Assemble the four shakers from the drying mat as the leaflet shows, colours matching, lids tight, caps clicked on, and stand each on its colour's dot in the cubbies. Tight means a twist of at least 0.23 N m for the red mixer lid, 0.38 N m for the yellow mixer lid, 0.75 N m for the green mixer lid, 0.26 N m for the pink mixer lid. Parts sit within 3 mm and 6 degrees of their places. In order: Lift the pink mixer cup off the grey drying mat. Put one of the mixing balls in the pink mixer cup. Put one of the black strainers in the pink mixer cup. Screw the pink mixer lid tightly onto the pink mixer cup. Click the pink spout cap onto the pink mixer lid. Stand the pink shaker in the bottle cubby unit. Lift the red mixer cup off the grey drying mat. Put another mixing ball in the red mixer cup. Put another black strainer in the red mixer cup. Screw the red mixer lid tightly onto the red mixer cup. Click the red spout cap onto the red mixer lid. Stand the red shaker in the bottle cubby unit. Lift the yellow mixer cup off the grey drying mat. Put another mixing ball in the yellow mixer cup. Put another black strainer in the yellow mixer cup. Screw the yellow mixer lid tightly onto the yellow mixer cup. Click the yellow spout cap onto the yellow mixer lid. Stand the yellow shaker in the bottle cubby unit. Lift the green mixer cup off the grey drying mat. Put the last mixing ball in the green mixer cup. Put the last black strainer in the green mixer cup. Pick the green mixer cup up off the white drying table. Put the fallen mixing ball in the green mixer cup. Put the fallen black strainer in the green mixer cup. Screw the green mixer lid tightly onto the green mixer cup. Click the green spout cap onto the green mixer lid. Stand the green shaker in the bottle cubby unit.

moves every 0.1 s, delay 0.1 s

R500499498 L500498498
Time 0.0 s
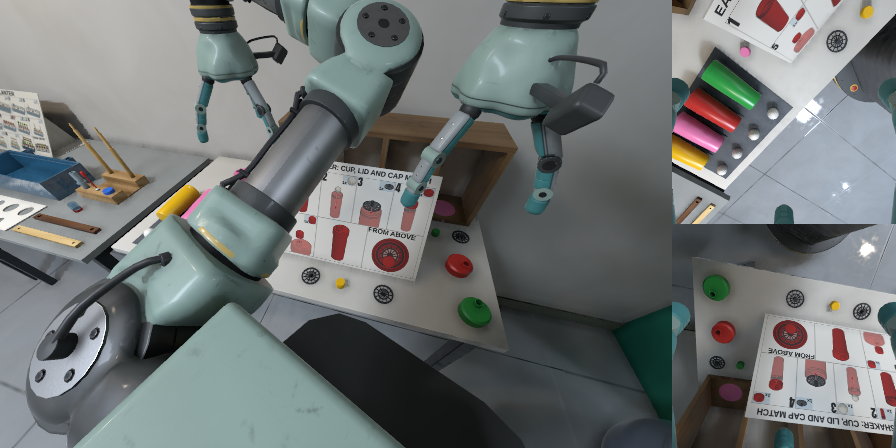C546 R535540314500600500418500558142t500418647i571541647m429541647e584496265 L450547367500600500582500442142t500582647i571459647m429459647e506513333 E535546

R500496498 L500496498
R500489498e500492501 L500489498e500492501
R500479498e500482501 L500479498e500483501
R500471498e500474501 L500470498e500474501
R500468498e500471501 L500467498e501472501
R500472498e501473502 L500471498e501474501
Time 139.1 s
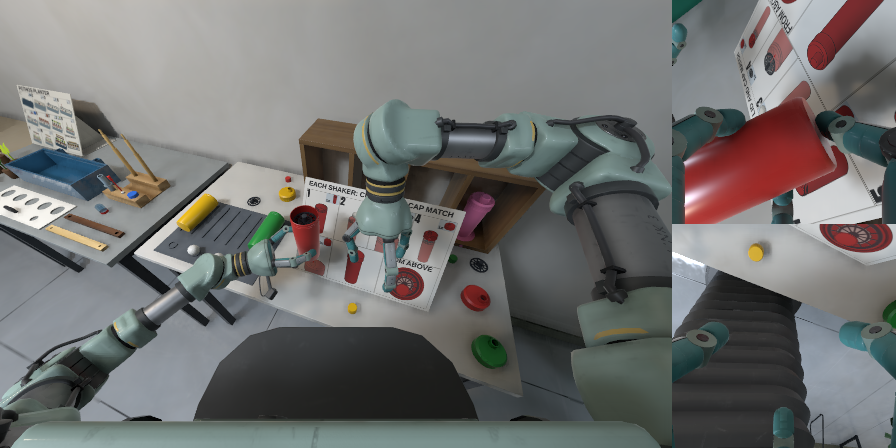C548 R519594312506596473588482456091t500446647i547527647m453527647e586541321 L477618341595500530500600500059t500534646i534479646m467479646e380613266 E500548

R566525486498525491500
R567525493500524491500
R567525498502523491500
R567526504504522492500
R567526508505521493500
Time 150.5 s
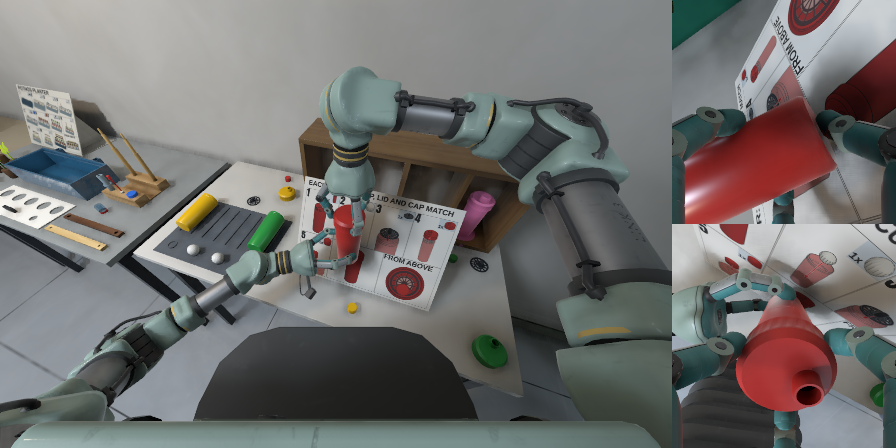C548 R502589340502600501589499454065t500461646i537520647m466521646e570534325 L503621340597499524501600500059t500535647i533479646m467480646e395620276 E500548

R500500499501572501500 L501498498500488500500
R501500499502572501500 L501498498500488500500
R500500499502572501500 L501498498500488500500
R501500499502572501500 L502498498500488500500
R501500499502572501500 L502497498500488499500
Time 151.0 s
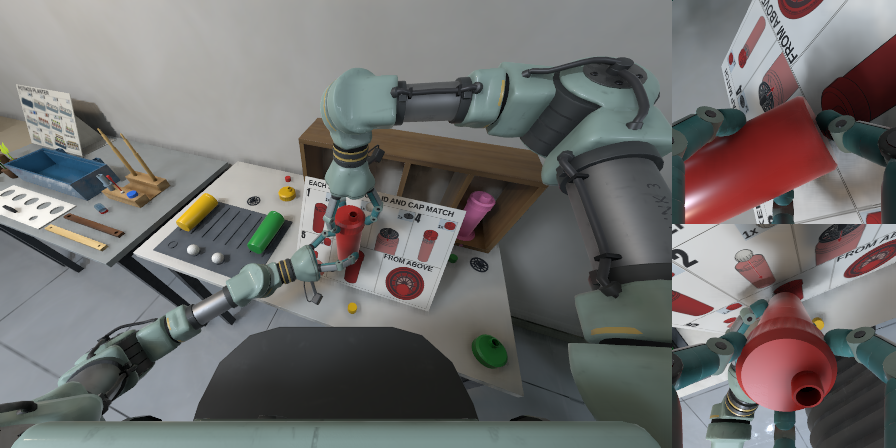C548 R502589341502600501511501401065t500461646i536520646m466521646e569522323 L503621340592499540501600500059t500535647i533479646m467480646e392618275 E500548

R501500499502572501500 L502497497500488499500
R500500498502572501500 L501497497500488499500
R500500498502572501500 L501497498500488500500
R500500498502572502500 L502498498499488500500
R501500499502572502500 L502498498499488500500
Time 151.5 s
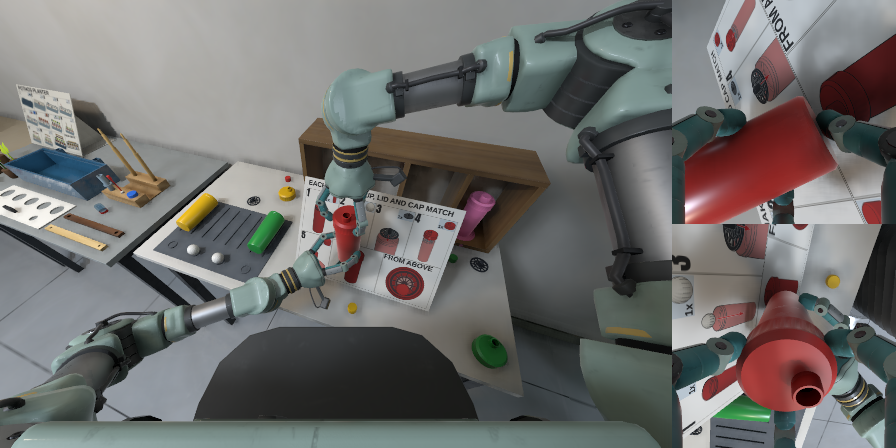C548 R502589341503600501423503436064t500461646i536520646m466521646e565510319 L503621340584498554502600500060t500535647i533479646m467480646e390613281 E500548

R501501499502572502500i463481483 L502498498500488500500
R501501499501572502500 L502499498500488500500
R500500499502572502500e487483492 L502498498500488500500
R500500499502572501500e493493497 L503498497500488500500
R500500499502572501500e498500501 L503498497500488501500
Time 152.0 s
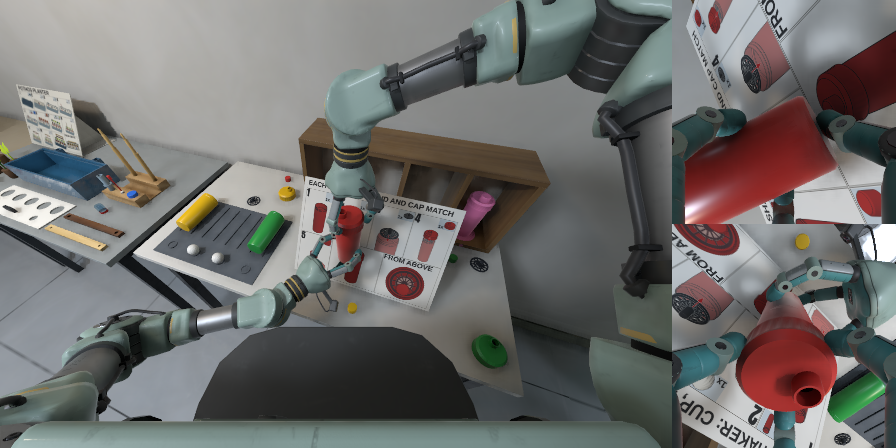C548 R503590341502600501402502518064t500461646i536520646m466521646e561502315 L503621340575498566502600500060t500535647i533479646m466480646e392615281 E500548

R500500499502572501500e499503502 L503498497500488500500t500488496i466511486
R500500499502572502500e500502501 L503499498500488500500
R500501499502572502500e500503501 L503499498500488500500e518514495
R500500499502572502500e501503502 L502498498500488500500
R500500498502572501500e501504503 L502498497500488500500i468511487
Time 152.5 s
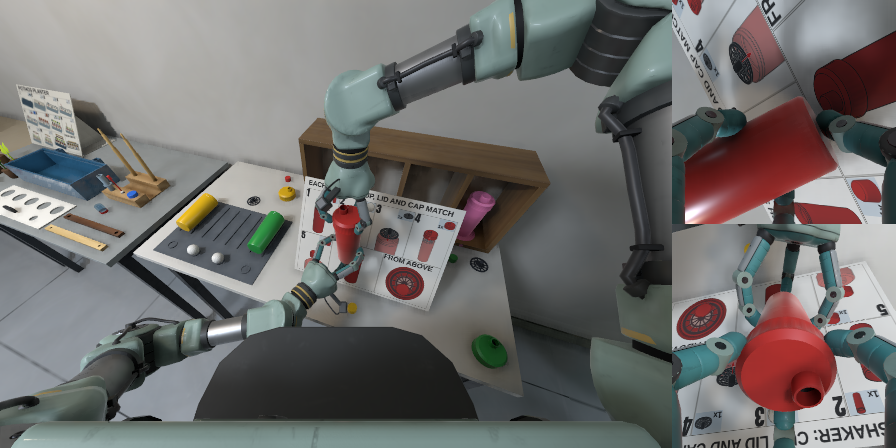C548 R502590341502600501461500592064t500461646i536520646m465520646e560501314 L503621341563498577502600500059t500535646i533479646m466480646e398620279 E500548

R500500499502571501500e500503502 L502498497500488500500
R500500499502561501500e500502501 L502498497500490500500
R500500499502547501500e501503501 L502499498500492500500
R501499499502529501500m533479484
hold
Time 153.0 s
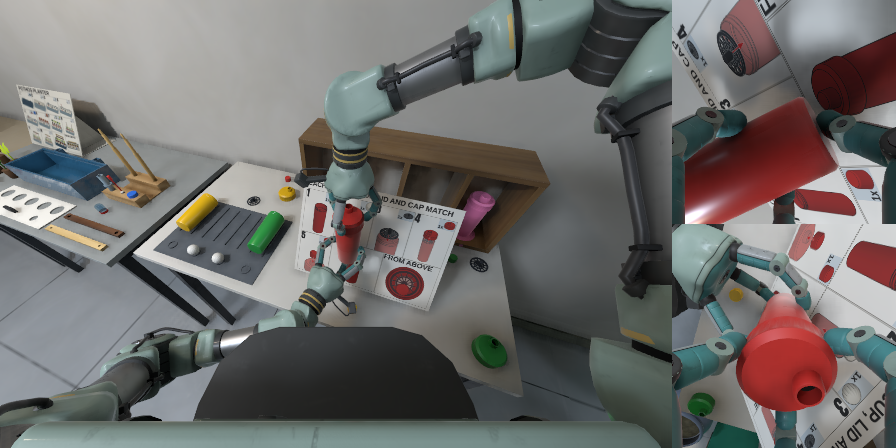C548 R502590341502600500546499589065t500461646i537519646m467522646e559501315 L503621340552499585503600500059t500535646i532479645m466480647e404625276 E500548

Rt501527490i460483482m531477485
L500498499
hold
L500498499500498500500
Rt501528490i460484482m531476485
hold
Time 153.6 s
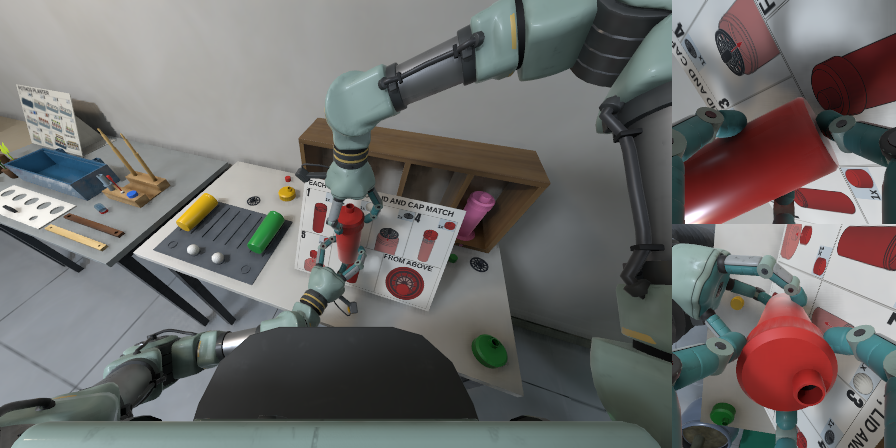C548 R502590341502600501556498583065t500461646i537519646m467522646e560501314 L503621340551499586502600500059t500535646i532479645m466480647e405626275 E500548

hold
R500500499500502500500t500514496i478491494m517487495 Li469511489m536508485
Rt500499500i500499500m501500500
Rt500499500i501501500m499501500
Rt500498500i501502500m497501500
Rt500497500i502503500m497500500
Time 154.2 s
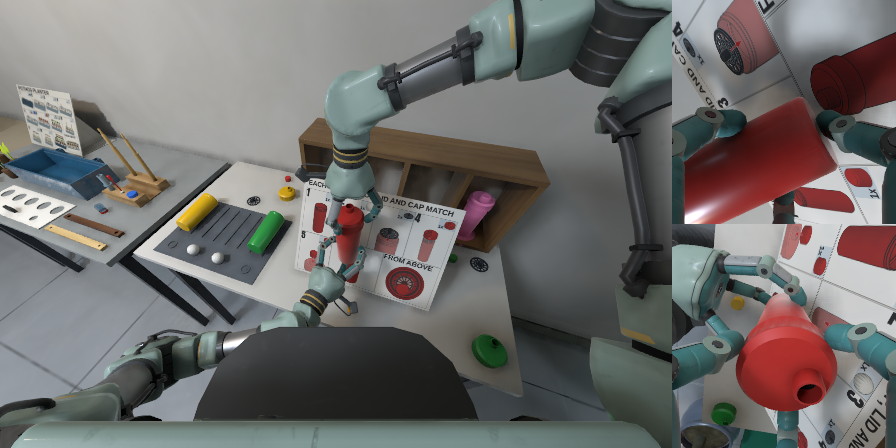C548 R502590341502600501557498582069t500459646i540519646m465524646e560501315 L503621341550499586503600499059t500535646i533479646m466480646e406626275 E500548

Rt500492500i506505500m492502500
Rt500492500i504504500m491502500
Ri502503500 Lt500488497
Rm498500500 Lm533509487
hold
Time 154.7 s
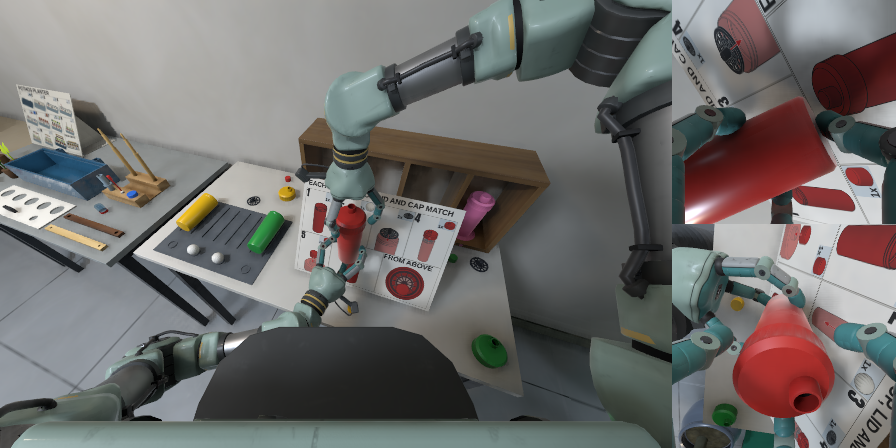C548 R502590341502600501558498582085t500450646i544524646m456526646e560501315 L503621341549499587503600500059t500534646i534479646m467479646e406627275 E500548

R500491499 Li466510487m533510486
R500478499
R500465499
R500458499
R500463498
R499476498
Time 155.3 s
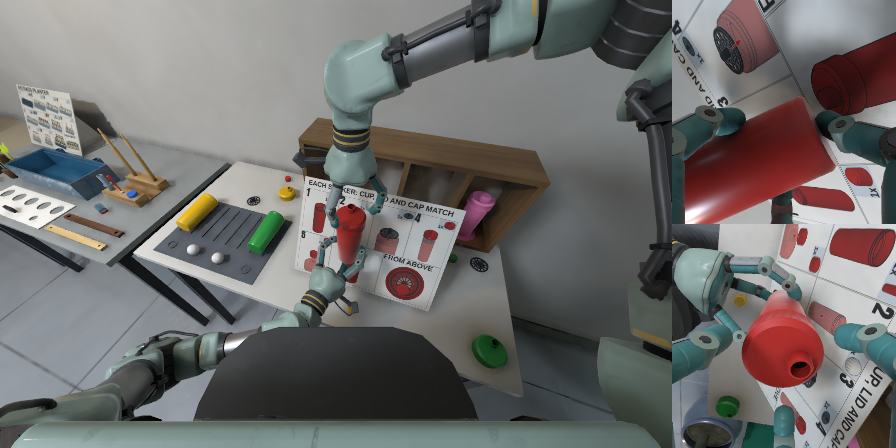C548 R502580341502600501558498582085t500450646i544524646m456525646e560497312 L503621340549499587503600500059t500534646i534479646m467479646e406627275 E500548

R500488499 L493501496500503500500
R500496499500500500500 L480504493500507501500
L467506490500512501500
L459507488500515500500
L464506488500513500500
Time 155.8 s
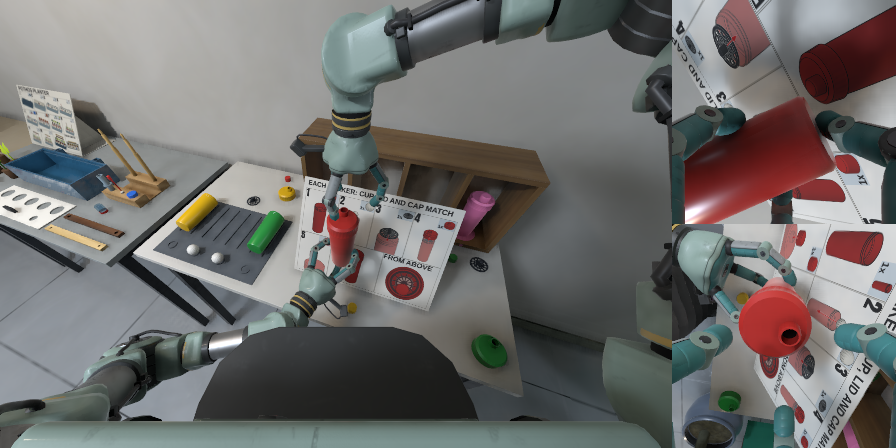C548 R502576341502600501558498582085t500450646i544524646m456525646e560494310 L497623339556499583502600499059t500534646i534479646m467479646e399623274 E500548

L476504491500509500500
hold
Li466509488
hold
hold
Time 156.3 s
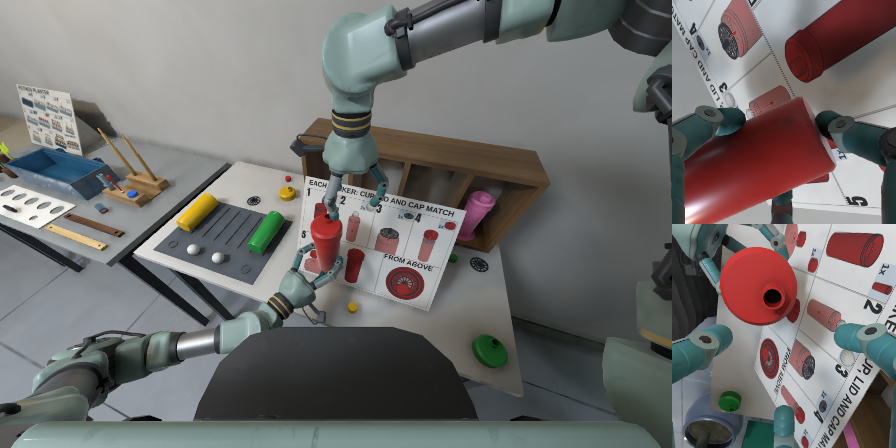C548 R502576341502600501558498582085t500450646i544524646m456525646e560494310 L490624336564499577502600499059t500534646i534479646m467479646e386615272 E500548

R501499499 Li466509487 B500501501
B503506508
B508517523
Lm533510487 B513530540
B517541555
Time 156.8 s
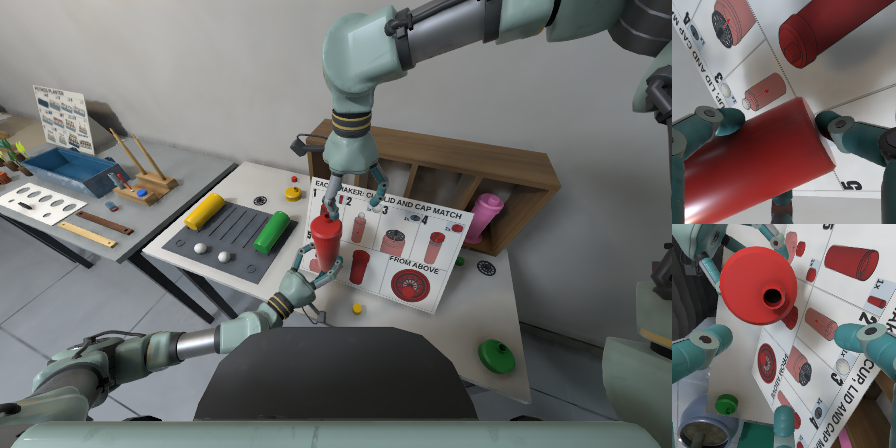C548 R501576341501600501558498582085t500450646i544524646m456525646e560495309 L489624337564500577501600499059t500534646i534479646m467479646e385615274 E500548

Lt500489497 B520550567
B523556575
R499498497 B523559577
B523557575
B520552569
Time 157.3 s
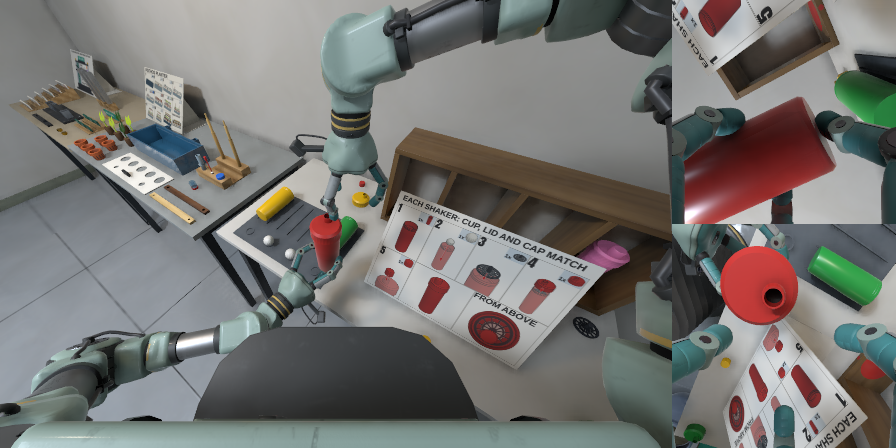C548 R502577340502600501558498582085t500450646i544524646m456525646e566494306 L490624336564500577502600499059t500534646i534479646m467479646e390615272 E500548

B518543560
B514533545
B509521529
B505510513
B507503511
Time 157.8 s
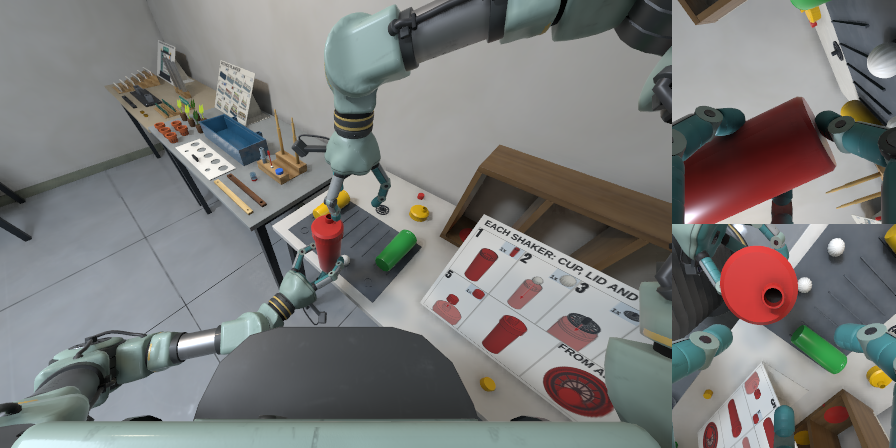C548 R503576340503600501558498582085t500450646i544524646m456525646e565494308 L492624335564499577502600499059t500534646i534479646m467479646e389615271 E500548

B516504520
B528508536
B538513549
B546516559
B551518566
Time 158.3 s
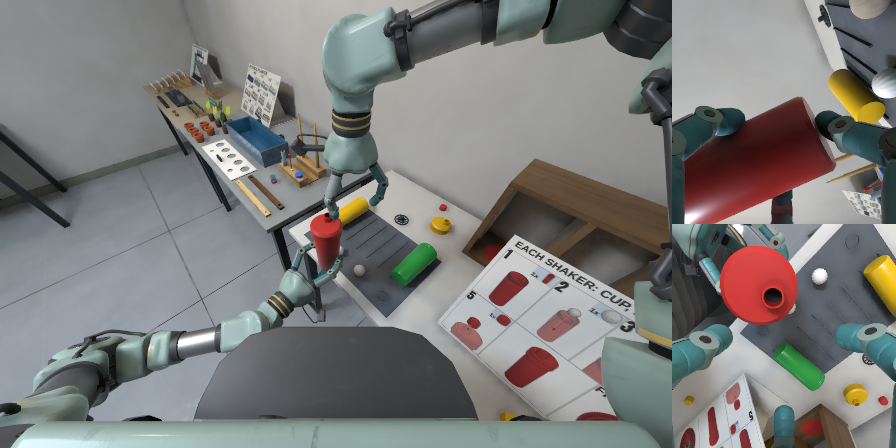C548 R502576342502600501558498582085t500450646i544524646m456525646e561495308 L489624337564500577502600499059t500534646i534479646m467479646e386615273 E500548

B554519570
B553519570
B550518567
B545516561
B539514551
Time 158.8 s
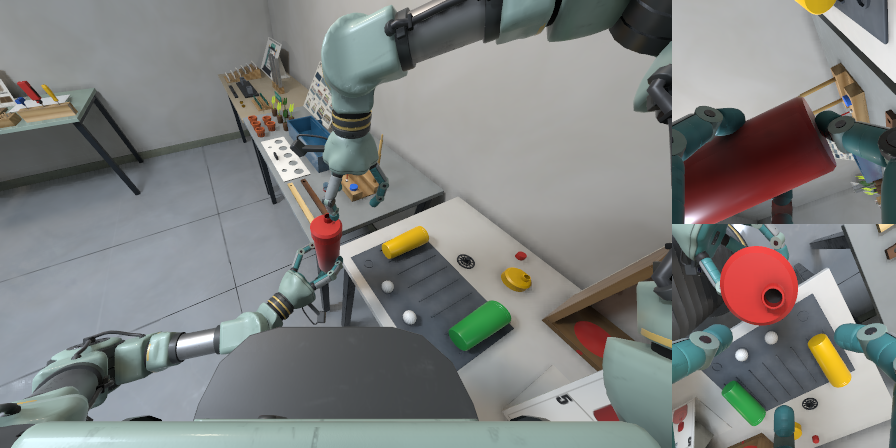C548 R502576340502600501558498582085t500450646i544524646m456525646e560494309 L490624336564500577502600499059t500534646i534479646m467479646e386615270 E500548

B530510539
B520506525
hold
L504497496
Li465509487
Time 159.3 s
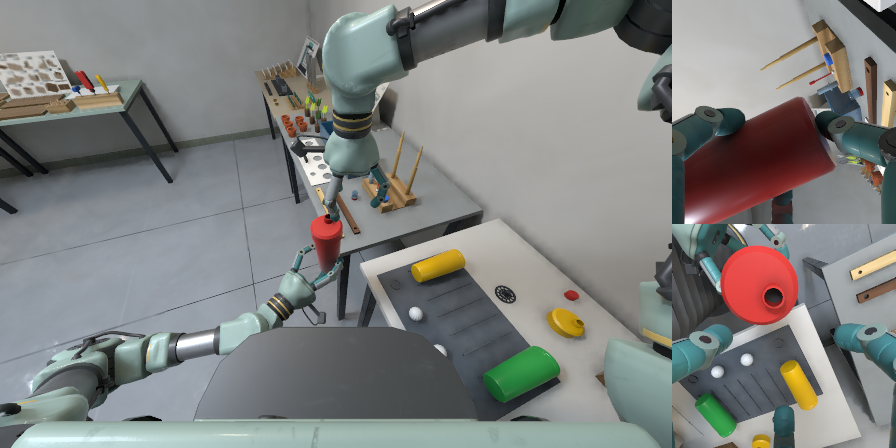C548 R503577339502600501558498582085t500450646i544524646m456525646e562494308 L491624335564499577502600499059t500534646i534479646m467479646e387615269 E500548

hold
hold
hold
hold
hold
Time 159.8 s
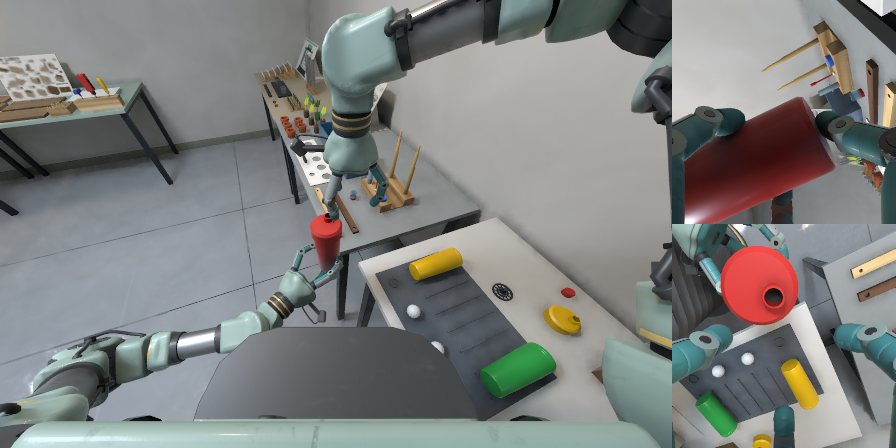C548 R502577341502600501558498582085t500450646i544524646m456525646e561495309 L490624336564499577502600499059t500534646i534479646m467479646e386615271 E500548

hold
hold
hold
hold
R504500500t500501500i499500500m501499500
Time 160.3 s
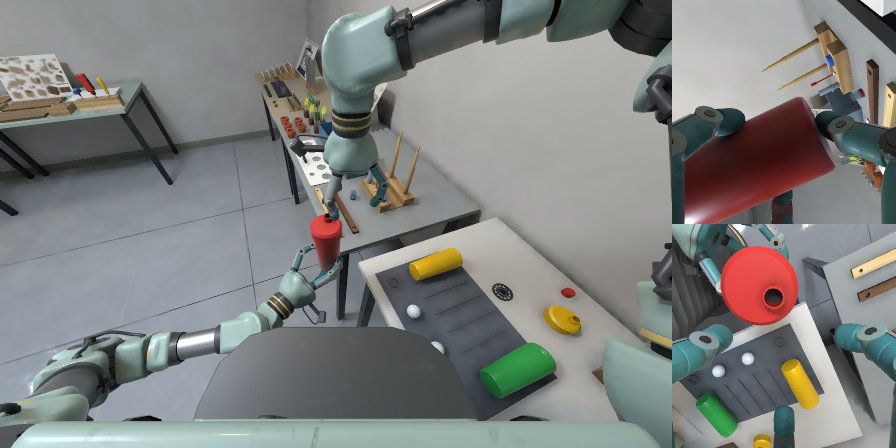C548 R502576341502600501558498582085t500450646i544524646m456525646e560494310 L490624336564499577502600499059t500534646i534479646m467479646e386615272 E500548

R518505503500500502500t500510500i492496500m508495500e524516507
R537511507500501504500t500512500i489494500m510494500e544524508
R555518511499502506500t500512500i489494500m510494500e562532505
R566521514499502507500t500511500i490494500m510494500
R570523514499502507500t500502500i497498500m503498500
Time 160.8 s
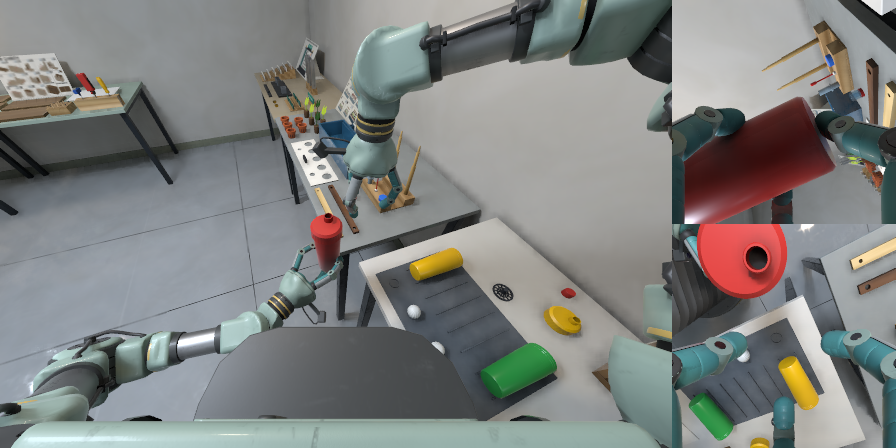C548 R515581344497600500559502581057t500464646i532518646m468519646e577502311 L490624336564499577502600499059t500534646i534479646m467479646e386615272 E500548

R570524514499502507500t500511498i485492496m515492496
R569523514499502506500t500504500i496498500m504498500
R569523514499503506500t500503501m502499501
R570523515499503505500t500505499i493496498m507496498
R570523515499504504500t500515494i480489491m519489491
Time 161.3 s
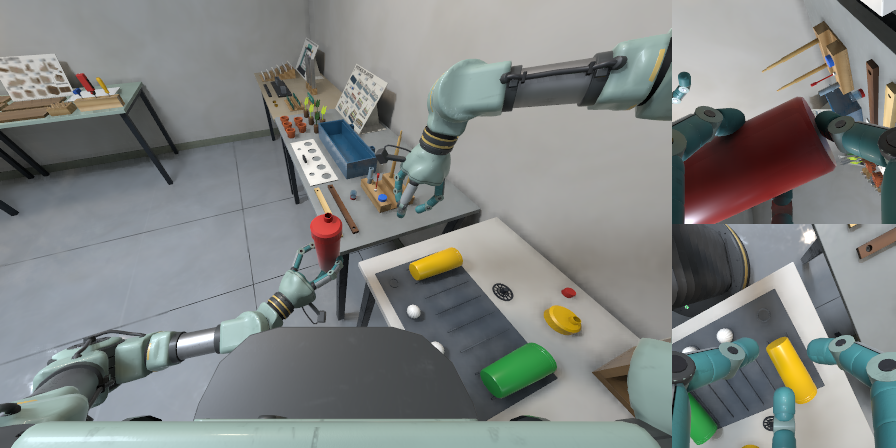C548 R539589349488599499561508579042t500470646i525514646m475515646e597513306 L490624336564499577502600499059t500534646i534479646m467479646e385615272 E500548

R570523514499504503500t500499501i502501501m498501501
R570522513499504503500t500493503
R570522512499504502500i513507505
R570522509499505502500
R570522505499505501500
